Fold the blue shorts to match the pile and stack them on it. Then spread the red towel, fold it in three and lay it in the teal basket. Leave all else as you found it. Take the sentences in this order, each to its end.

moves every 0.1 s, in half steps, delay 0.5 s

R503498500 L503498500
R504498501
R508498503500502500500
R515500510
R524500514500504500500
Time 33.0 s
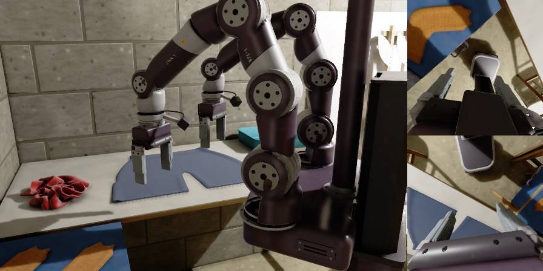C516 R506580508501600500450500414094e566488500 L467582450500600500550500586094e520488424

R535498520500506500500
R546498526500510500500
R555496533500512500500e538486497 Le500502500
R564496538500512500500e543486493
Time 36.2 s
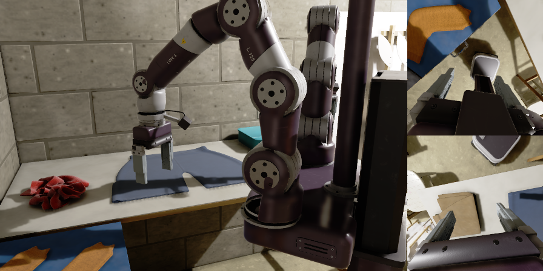C516 R612578573500600500405500469094e589488517 L467582450500600500550500586094e519488424

R500456497e500460500 L498458499e500460500
R500446497e500452497 L498446499e504456498
R501446498e500450500 L501446498e504454498
R500450500e500450500 L501450498e501452498
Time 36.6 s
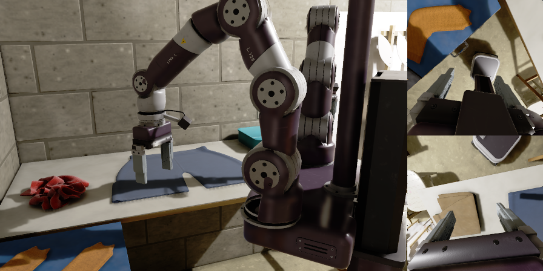C516 R612577573500600500405500469094e589487516 L467581450499600500550500586094e520488423

R500450500e500452500 L500450500e500452500
R498450499e500452500 L498452499e500452500
R500452497e500454500 L498454499e500452500
R500458497e502458501 L500458497e497454500
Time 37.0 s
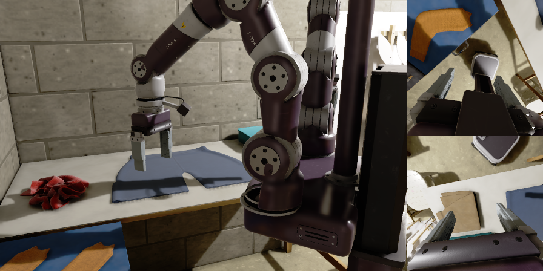C516 R612567573500600500405500469094e589478516 L467571450500600500550500587094e520479423

R501468498e502464504 L500470497e495458503
Re502478504 L500486497e495476503
hold
hold
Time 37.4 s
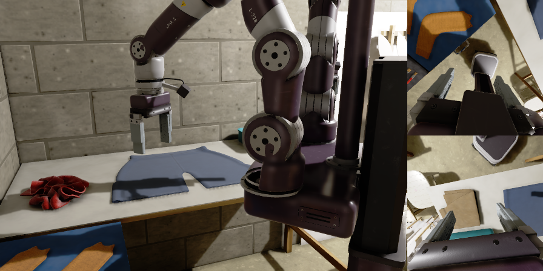C516 R612557573500600500405500469094e589468516 L467561450499600500550500586094e520469423

R498496499
hold
hold
B505500498
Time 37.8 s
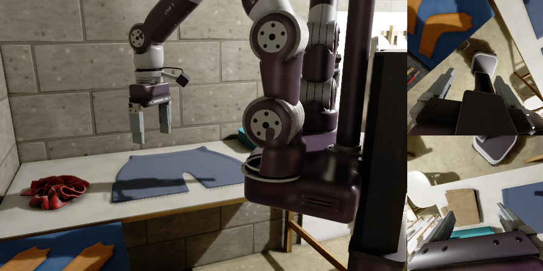C516 R612554573500600500405500469094e589463517 L467557450500600500550500586094e519463424

B513500495
B524499491
L492502504 B535498488
B545498484
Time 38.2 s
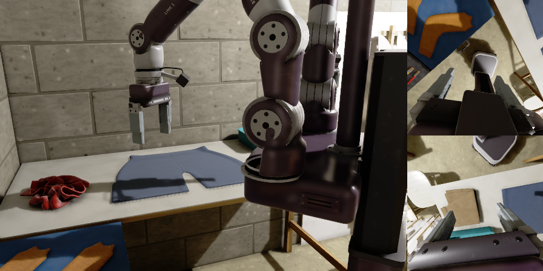C516 R612553573500600500405500469094e589463517 L467557450499600500550500586094e519463424

B553498481
B560498479
B565497477
B568497475
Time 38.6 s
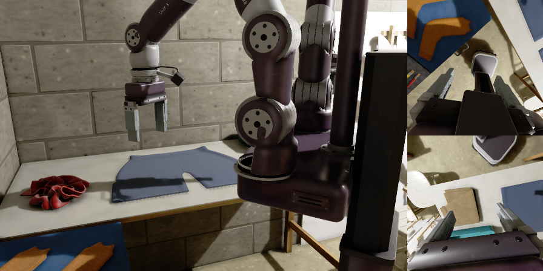C516 R608553576500600501404500471094e583463521 L460556456499600500552500585094e511463430

B570496474
B570496475
B568497476
B565497477
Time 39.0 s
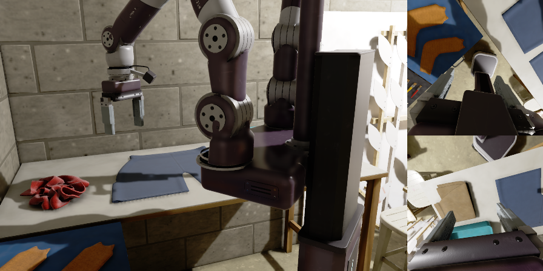C516 R595553587500600500403500477094e567463533 L440557476499600500557500582094e490463446

B560497478
B553498481
B545499484
B536499487
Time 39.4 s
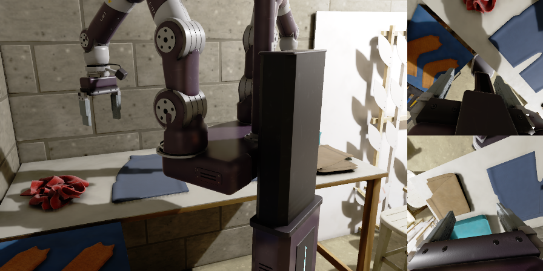C516 R580553602500600500401500484094e549463549 L417557503500600500563500578094e466463468

B526499490
B515499494
hold
hold
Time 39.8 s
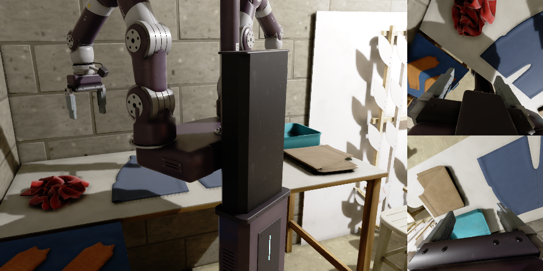C516 R569553614500600500401500490094e535463563 L401557524500600500567501574094e448463486

hold
hold
hold
hold
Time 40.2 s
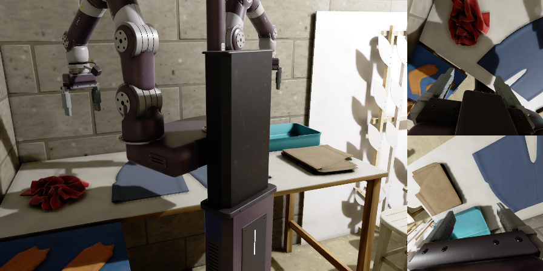C516 R566553618500600500400500492094e531463567 L397557531500600500569500573094e442463493

hold
hold
R497500498 L501500498500502500500
R491502498500502500500 L501502498
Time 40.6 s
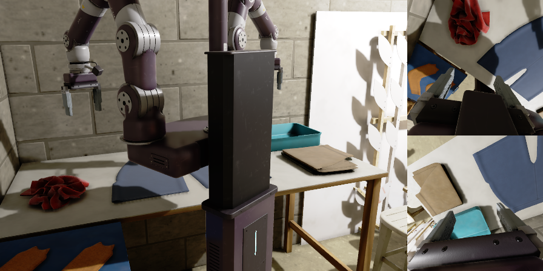C516 R567553617500600500400500491094e531463567 L397557530499600500569500573094e442463493

R482504501500504500500 L501506498500506500500
R472506503500506500500 L503510500500510500500
R462510503500508500500 L506514499500512500500
R455512503500510500496 L507518498500516500496
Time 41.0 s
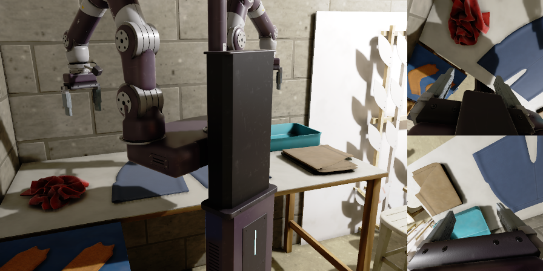C516 R567553617500600500400500491094e531463567 L397557531499600500569500572094e442463493

R445516505502512501500 L508522499500520500500
R435518508502514501493 L511526499500522500493
R424524506502518501500 L511528499501526498500
R415526507502520501500 L511532499501530498500
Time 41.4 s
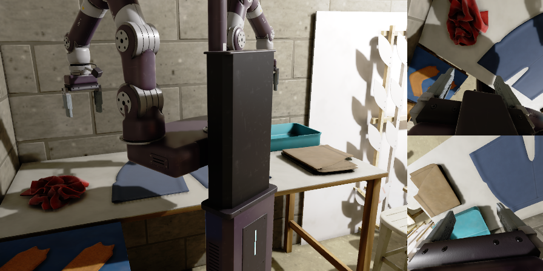C516 R561555618500600500400500496094e529463567 L398559531499600500573501568094e442464493

R409526510500520503500 L513536500500532500500
R403530510500522503495 L516538500502534501495
R399532512500522503500 L517538501500534500500
R397532511500522503497 L517538501500534500497
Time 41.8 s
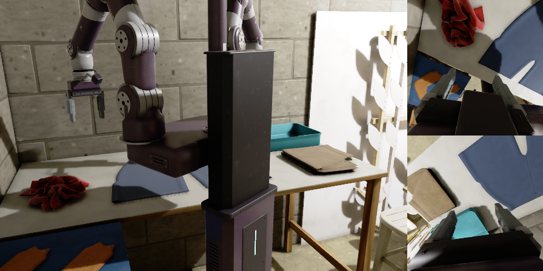C516 R548559619501600500400501506087e526462566 L400564531500600500583501555087e441465495

R397530511500522503500 L516540500500536500500
R397530511500524503497 L516540500501536498497
R397532511500524503500 L517538498501536498500
R399532509500522503500 L516538500502534501500
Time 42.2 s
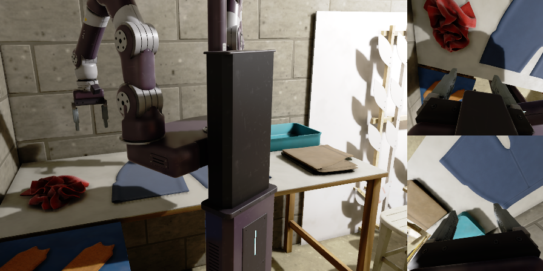C516 R529566622501600500402501522082e522463569 L403572531499600500594501533082e439466498

R397532511500522503500 L516538500502534501500
R399532509500522503495 L517538498500536500495
R399532509502524504500 L517540498500536500500
R399532512502524504497 L516540500500534500497
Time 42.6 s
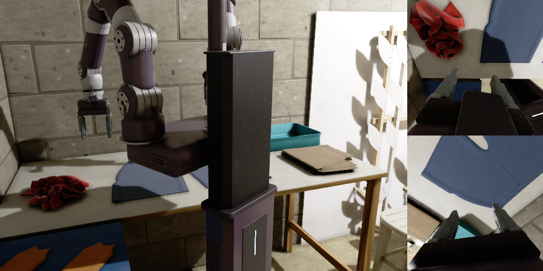C516 R508573624501600500407501538076e515466576 L406581532500600500600500508076e436469502

R399534512500522503500 L516538500500534500500
R400534511500522503497 L516538500501536498497
R400536511500522503500 L516538500503536500500
R400536511500524503497 L515540497502534501497
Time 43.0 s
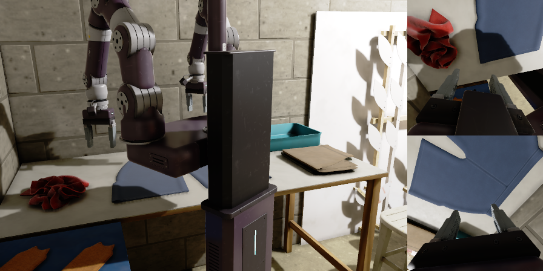C516 R487580627501600500415501553071e505470584 L410590532500600500598500482071e433472506

R401538509500524503500 L514538498500534500500
R403538510502522501500 L513538500500536500500
R405542512502522501500 L511540499500536500500
R403546513502522504495 L511540499500536500495
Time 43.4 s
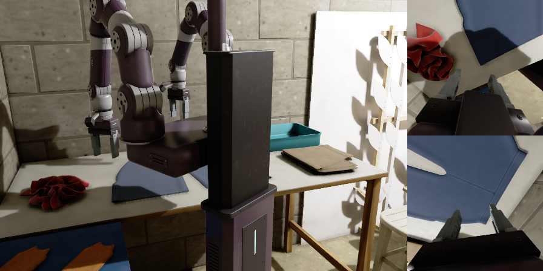C516 R466587629501600500425501566065e492478590 L413599532500600500590500457065e430477512

R407550511500524503500 L510540497500534500500
R413554511500524503497 L508540499502534501497
R423558511500522503500 L508540496503532500500
R431560510502520504500 L505536497501530498500
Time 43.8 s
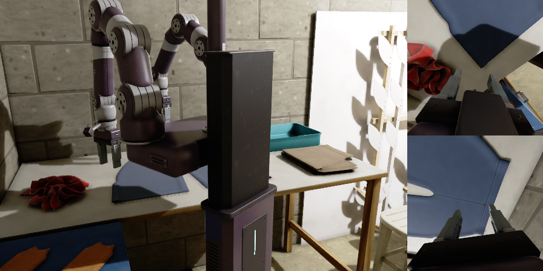C516 R446596632502600500437501577062e479489595 L415607532500600500576500436062e427483518

R444560510502518501500 L504532498500528500500
R455558508502516501497 L503528500500526500497
R467550507500512503500 L502522497502520501500
R472542506502510504500e491538505 L502520497502516501500e516524480
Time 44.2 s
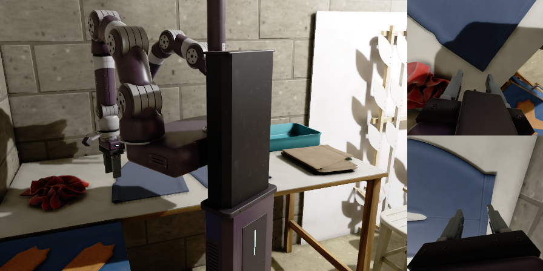C516 R428607634501600499450501587054e467505598 L417616532500600500558500419054e424490524

R479534504502510501500 L502516497500514500500e516522480
R483528502502508501500e492532501 L502512497500512500500e507516491
R489520504 L501508498500508500500e501510496
R492510504502502501500 Le501504498
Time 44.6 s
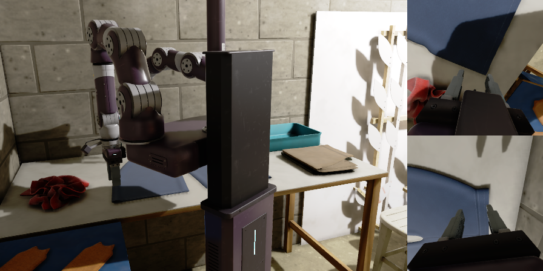C516 R418619636501600499461501592051e460520600 L417623532500600500542500409051e422496526

R500506500500502500500 L503502500500502500500
hold
L502498497
R501498498
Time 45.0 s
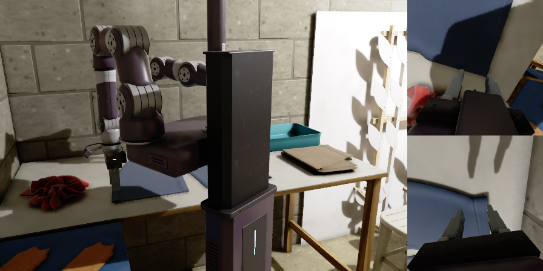C516 R414625637500600500466500594051e458527601 L417626532500600500534500406051e425500523

hold
hold
hold
hold
